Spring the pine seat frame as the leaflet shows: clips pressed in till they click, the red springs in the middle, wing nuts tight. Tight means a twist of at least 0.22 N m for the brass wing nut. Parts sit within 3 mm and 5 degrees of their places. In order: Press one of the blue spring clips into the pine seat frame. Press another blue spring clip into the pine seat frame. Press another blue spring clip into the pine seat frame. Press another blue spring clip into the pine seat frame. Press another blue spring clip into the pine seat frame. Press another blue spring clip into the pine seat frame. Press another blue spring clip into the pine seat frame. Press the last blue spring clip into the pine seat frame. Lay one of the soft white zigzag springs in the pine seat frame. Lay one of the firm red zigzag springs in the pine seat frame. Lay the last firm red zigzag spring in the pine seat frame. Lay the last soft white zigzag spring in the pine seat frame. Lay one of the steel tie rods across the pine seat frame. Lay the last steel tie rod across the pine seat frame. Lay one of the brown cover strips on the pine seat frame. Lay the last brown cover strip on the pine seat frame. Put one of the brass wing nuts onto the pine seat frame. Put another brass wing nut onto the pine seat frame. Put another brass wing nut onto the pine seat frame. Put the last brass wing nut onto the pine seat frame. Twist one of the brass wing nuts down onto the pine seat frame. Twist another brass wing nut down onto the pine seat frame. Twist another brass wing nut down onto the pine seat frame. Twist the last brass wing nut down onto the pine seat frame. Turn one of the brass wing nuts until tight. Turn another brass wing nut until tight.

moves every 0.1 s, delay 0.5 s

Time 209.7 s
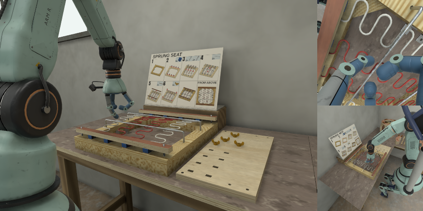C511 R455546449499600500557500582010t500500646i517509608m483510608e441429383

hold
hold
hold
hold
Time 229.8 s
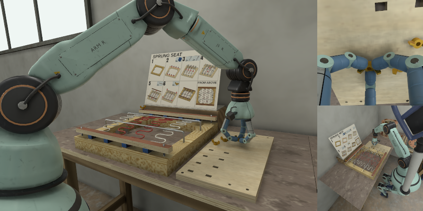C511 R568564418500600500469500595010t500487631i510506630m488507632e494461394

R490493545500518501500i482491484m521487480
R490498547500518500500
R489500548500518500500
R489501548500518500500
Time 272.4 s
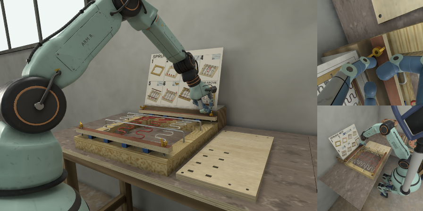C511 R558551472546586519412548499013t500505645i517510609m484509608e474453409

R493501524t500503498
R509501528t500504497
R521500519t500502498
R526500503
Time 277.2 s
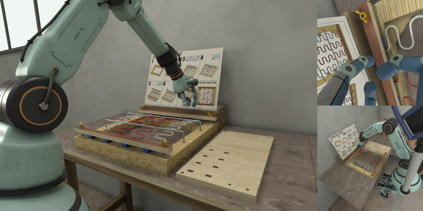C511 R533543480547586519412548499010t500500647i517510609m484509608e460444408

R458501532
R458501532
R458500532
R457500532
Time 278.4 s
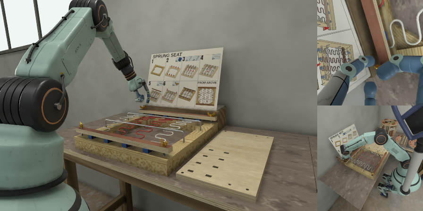C511 R478544522546587519412547498010t500500647i517510609m484509608e441459431

hold
hold
R508500494
R513499487501500500500
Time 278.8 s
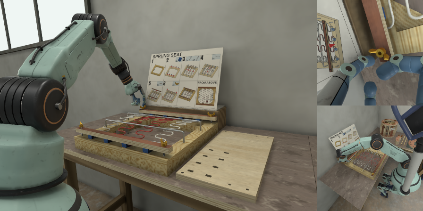C511 R476551528546587519412547498010t500500647i517510609m484509608e440465436

R505499478
R491500473t500499500
R479500482t500499500
R475500498
R484501516t500504497
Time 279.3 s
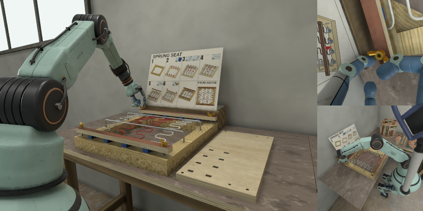C511 R478552527546587520412547498010t500501647i517510609m484509608e442462434

R498501527
R513501525t500505497
R524501514
R523501494
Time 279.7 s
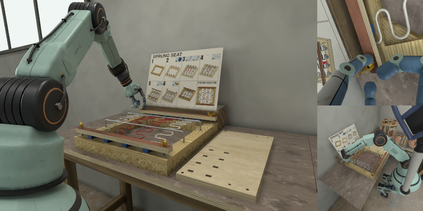C511 R473551519546586521412547499012t500496649i517510609m484509608e439457430

R513501478t500497502
R495500473t500496502
R480501477t500497502
R475500494
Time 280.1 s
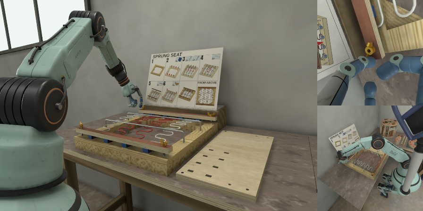C511 R474551528546587520412547499013t500504644i517510609m484509608e440464436

R479500513
R496501525t500504498
R512501528t500505497
R522501516t500502499
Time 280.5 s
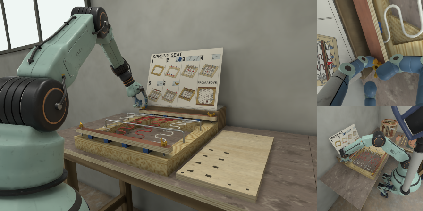C511 R476552520546586521412547499011t500498647i517510609m484509608e441457430

R525501498
R514500480t500497502
R498501471t500496503
R483501477t500497502
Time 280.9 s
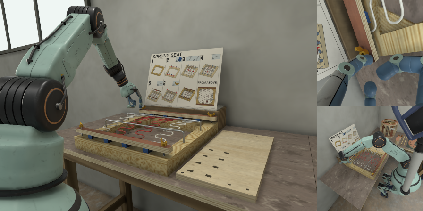C511 R472551526546587520412547499011t500501646i517510609m484509608e439463435

R474500491
R480500510
R492501525t500504498
R509501527t500504497
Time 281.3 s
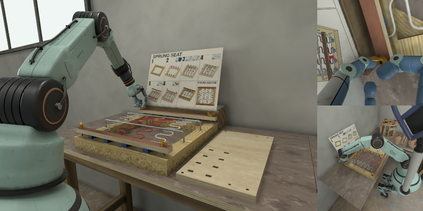C511 R478552523546586521412547499010t500501646i517510609m484509608e442459431

R522500519t500502498
R525501499t500499500
R518501482t500497502
R501500473t500496502
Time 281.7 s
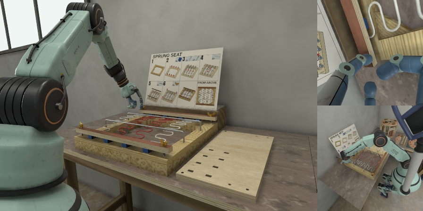C511 R471552522546586520412547499012t500497648i517510609m484509608e438460433

R485501474t500496502
R476500489t500499501
R477500507
R490501522t500504499
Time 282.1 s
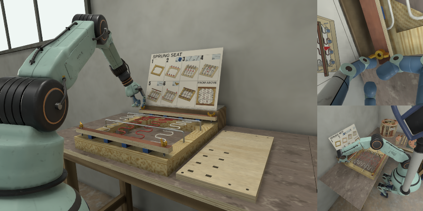C511 R478552526546587520412547499012t500504644i517510609m484509608e442462434

R506500528t500506497
R520500521t500504498
R527501504
R519501485t500497501
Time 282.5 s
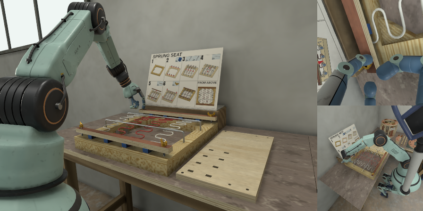C511 R472552520546586521412547499013t500495649i517510609m484509608e439458431

R504501473t500496502
R487501474t500496502
R476500484
R478500504
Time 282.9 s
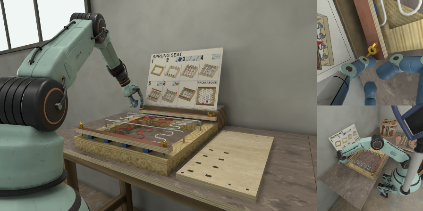C511 R475552528546587520412547499013t500504645i517510609m484509608e441464435

R486500521t500504498
R502501525
R514500522t500504498
R517500511
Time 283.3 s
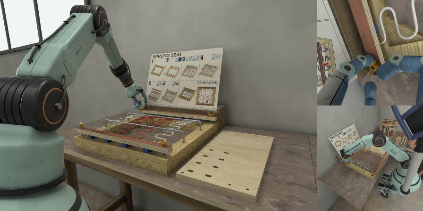C511 R475552519546586521412547499012t500497648i517510609m484509608e440457430

R513500500t500498501
R508499497t500496502
Rt500495503
Rt500494503
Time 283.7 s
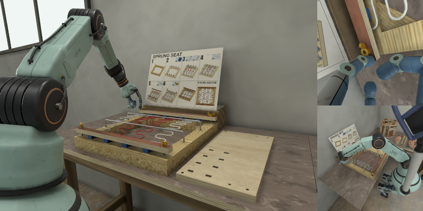C511 R472552527546587520412547499011t500502645i517510609m484509608e439464435

Rt500493503
Rt500493503
Rt500493504
hold
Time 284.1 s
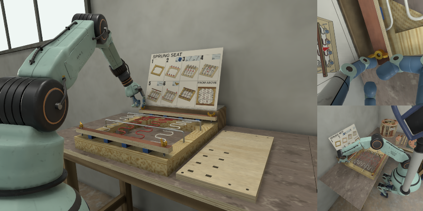C511 R476552528546587520412547499013t500504644i517510609m484509608e441464435

R503500499t500494503
R504500498
R505500496t500495502
R504500495
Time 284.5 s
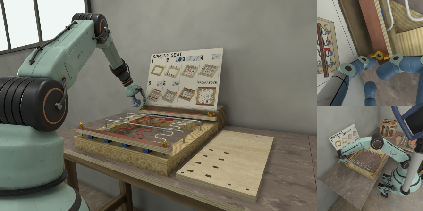C511 R476552528546587520412547499011t500501645i517510609m484509608e441464435

R504500495t500496502
R504500495t500497502
R503500494
R503501493
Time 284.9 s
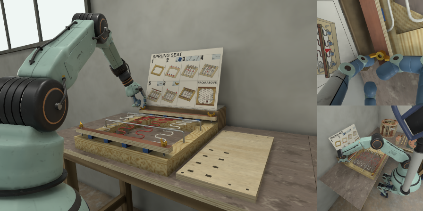C511 R477552528546587521412547499010t500499647i517510609m484509608e441463435

R503501493t500498501
R502500493
R501501492
R501501492t500499501
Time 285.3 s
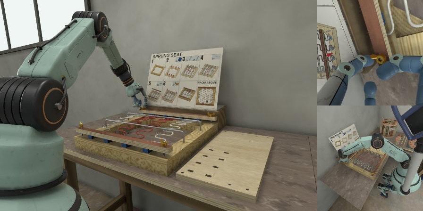C511 R478552526546586521412547499010t500499647i517510609m484509608e441462434

R501500492
R501500491t500501500
R500500491
R498500492
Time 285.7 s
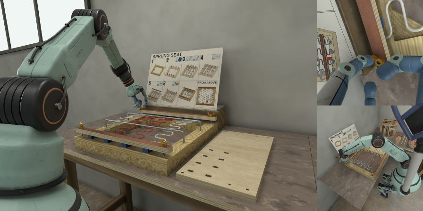C511 R478552524546586521412547499011t500498648i517510609m484509608e441460433

Rt500503498
R499501495
Rt500505497
Rt500507496
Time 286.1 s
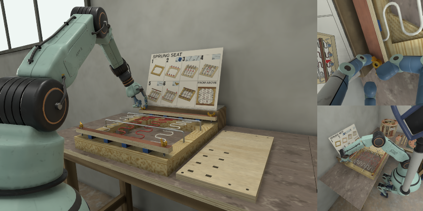C511 R478552522546586521412547499012t500496649i517510609m484509608e442459431

Rt500508495
Rt500509495
Rt500510494
R499500496t500510494
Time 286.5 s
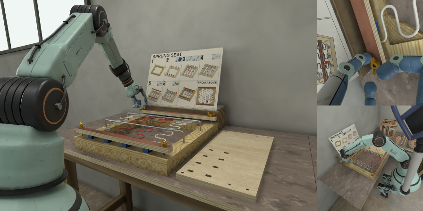C511 R477552522546586521412547499014t500494650i517510609m484509608e441458431

Rt500511494
Rt500511494
R497500495t500512493
R497500494
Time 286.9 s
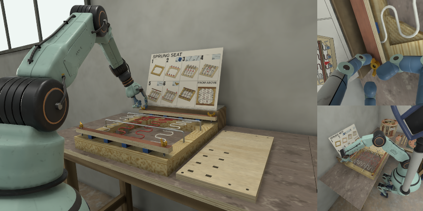C511 R478552522546586521412547499013t500496649i517510609m484509608e441458431

R496500494t500512493
Rt500513493
R496500495t500513492
R496500495
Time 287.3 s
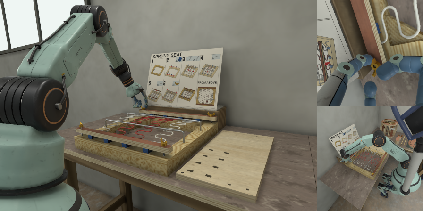C511 R478552522546586521412547499012t500497648i517510609m484509608e442458431

R495500495t500514492
R495500495t500514491
R495500495t500515491
R494500495t500515490
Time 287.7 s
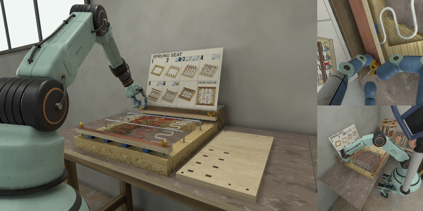C511 R478552521546586521412547499011t500497648i517510609m484509608e441458431

R494500494t500516490
R494500494t500517489
R494500495
R493500495t500518488
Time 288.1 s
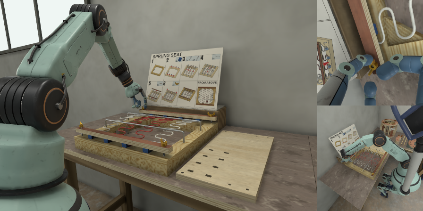C511 R477552521546586521412547499012t500497648i517510609m484509608e441458430

R493500495t500519488
R493499495t500519487
R492499496t500520487
R492500496t500521486
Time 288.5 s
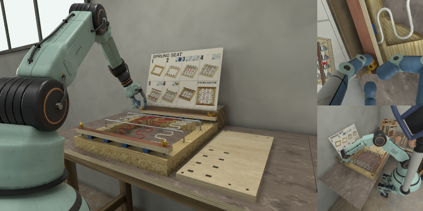C511 R476552520546586521412547499012t500497648i517510609m484509608e441457430

R492500496
R491499496t500522485
R491499497t500522484
R490500497t500523484
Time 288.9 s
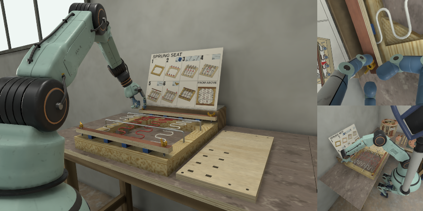C511 R476552520546586521412547499012t500496649i517510609m484509608e441457430

Rt500524483
R491499497t500525482
Rt500526481
Rt500527481
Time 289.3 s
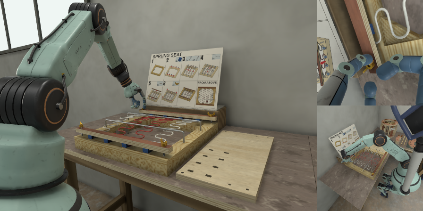C511 R476552520546586521412548499012t500496649i517510609m484509608e440457430

Rt500527480
Rt500527480
R498499497t500528479
R507499497t500528479
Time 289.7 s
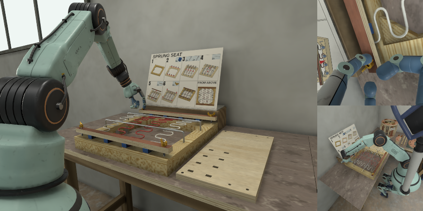C511 R475552520546586520412548499013t500495649i517510609m484509608e440457430

R506492497t500526480
R500483497
R489479489500504501500
R482483479498511502500t500501500
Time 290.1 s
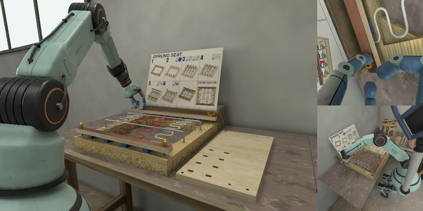C511 R475552520546586520412548499012t500497648i517510609m484509608e441457430

R479489471498515503500t500486512
R476496466498517503500t500484514
R475499463497517503500t500487510
R473500462497518504500t500488508
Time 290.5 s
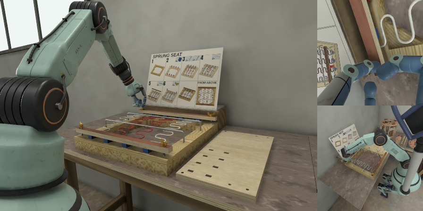C511 R477547518546587520412547499024t500521631i517510609m484509608e441454427

R474500462497518504500
R474500463497518503500
R473500462497518503500
R474500462497518504500
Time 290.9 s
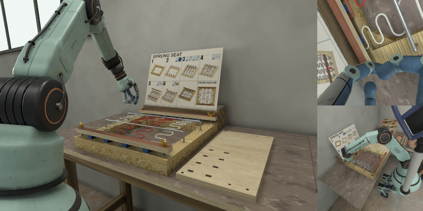C511 R467544505546589508412544518016t500510641i517510609m484509608e437448422

R474500463497518504500
R474500463497519504500
R474500462497518504500
R474501462497518503500
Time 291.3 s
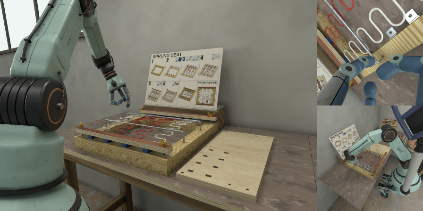C511 R456544488542591493418541540010t500501647i517510609m484509608e434443416

R474500462497518503500
R474500462497518504500
R474501462498512503500
R474502463
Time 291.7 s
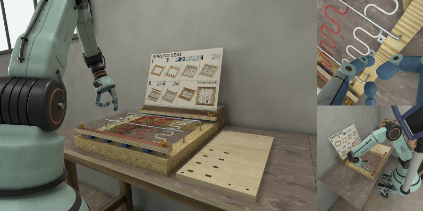C511 R444544471533592480429538560010t500500647i517510609m484509608e433438410

R479507470
R486514480
R493516490
R498515497
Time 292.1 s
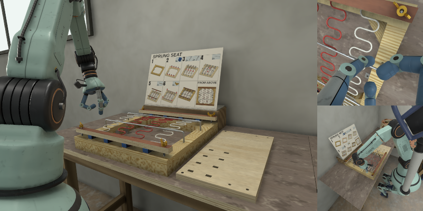C511 R432544454523593470445538574010t500500647i517510609m484509608e432434403

R500510499
hold
hold
R495500493500501501500
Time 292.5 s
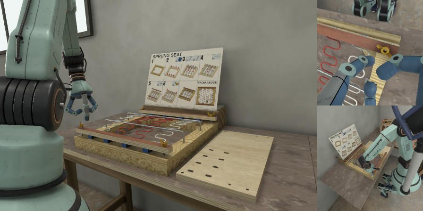C511 R424548443522593469446538575010t500500647i517510609m484509608e431433400

R488500488
R477499494
R471500504
R481500517
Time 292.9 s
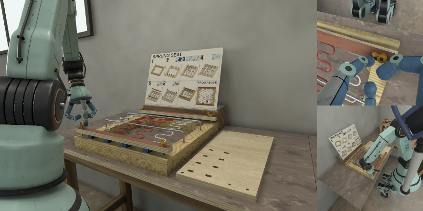C511 R424551442522593469446538575010t500500647i517510609m484509608e431434402

R499500524t500503498
R518501518t500504497
R529501506t500504497
R526500491t500503498
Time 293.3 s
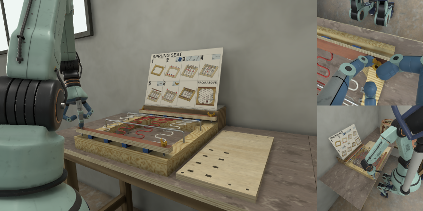C511 R417551440521593469446538576011t500497648i517510609m484509608e428434402

R514500478
R493500477
R476500484t500497502
R472501501t500496502
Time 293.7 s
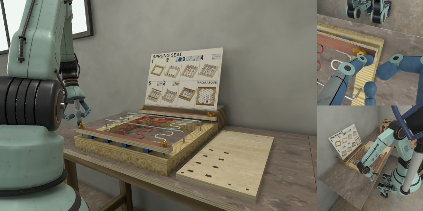C511 R419551447521593469446538576010t500501646i517510609m484509608e429436405

R477501516t500499501
R495500523
R514500521t500503499
R527501508t500505498
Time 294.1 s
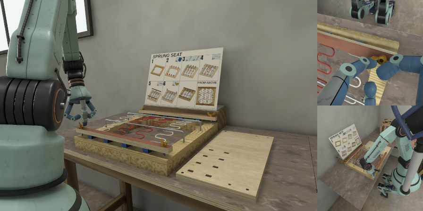C511 R421551440521593469446537576011t500502645i517510609m484509608e430433401

R529501494
R516501481
R497500476
R480500483t500496502
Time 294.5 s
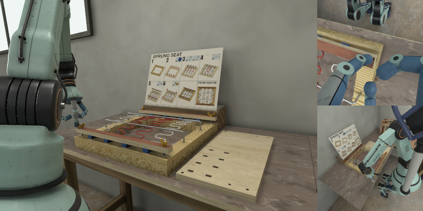C511 R415551446521593469446538575012t500496648i517510609m484509608e428436406

R470500497t500496502
R476501512t500499500
R490501523
R511500521t500504498
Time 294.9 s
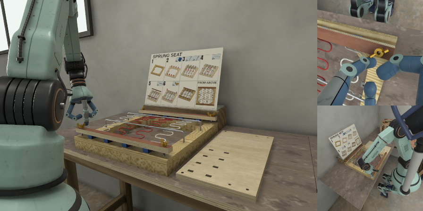C511 R423552442521593469446537576012t500504645i517510609m484509608e431433401

R526500513
R528500496t500504498
R521501482
R501501476
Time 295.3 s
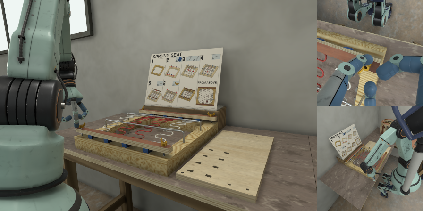C511 R414552443521593469446538575012t500496649i517510609m484509608e427435405

R482500480t500497502
R472500495t500496502
R472500510
R487501521
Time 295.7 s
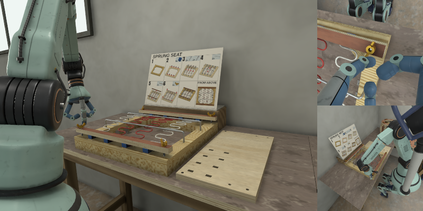C511 R423552445521593469446537576012t500504645i517510609m484509608e431434403

R507501524
R523500514t500505498
R530500500t500505498
R522500485t500502499
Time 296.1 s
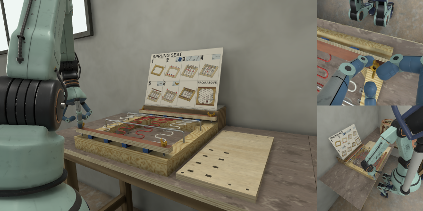C511 R416552440521593469446538575012t500497648i517510609m484509608e427434403

R506501475
R486501479t500497501
R472500491t500496502
R473500507t500497501
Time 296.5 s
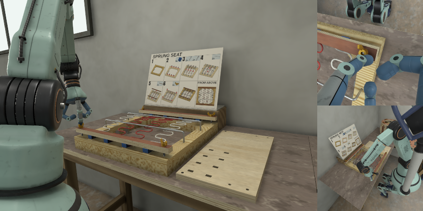C511 R420552447521593469446538576011t500502646i517510609m484509608e429435405

R483500520
R503501523
R520501518t500504498
R527500504
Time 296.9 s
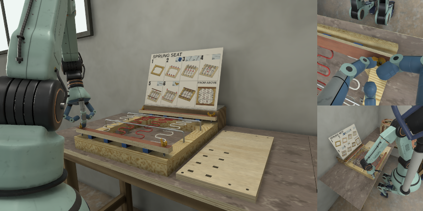C511 R420552440521593469446537576010t500500646i517510609m484509608e429433401

R525500491t500503499
R513500485
R502499487t500498502
R498499492t500497503
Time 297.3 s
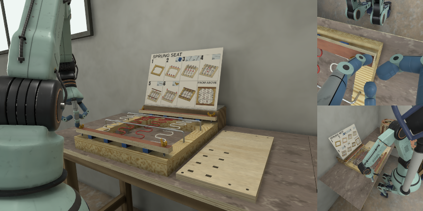C511 R416552447521593469446538575012t500497648i517510609m484509608e428436407

Rt500496503
Rt500495503
Rt500496502
Rt500495502
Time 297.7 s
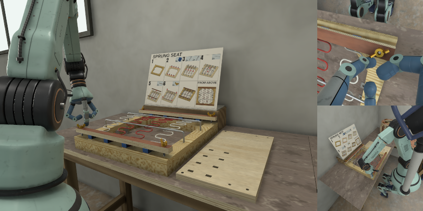C511 R424552444521593469446537576012t500504644i517510609m484509608e431434403

R499500498t500495502
R498500497t500494502
R497499496
R496499496t500495502
